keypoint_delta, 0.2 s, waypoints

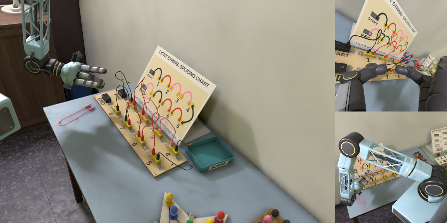R -228 583 913, 95 31 -2, 20 -67 -71, 18, tips 0 -21 158, 30 124 158, 0 20 160, -30 124 157. Base. Camera 751, 5 61 79, 100 -9 0

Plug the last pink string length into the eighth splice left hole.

R498484500490521493496519512t500499500i500502498m500500500r500500500
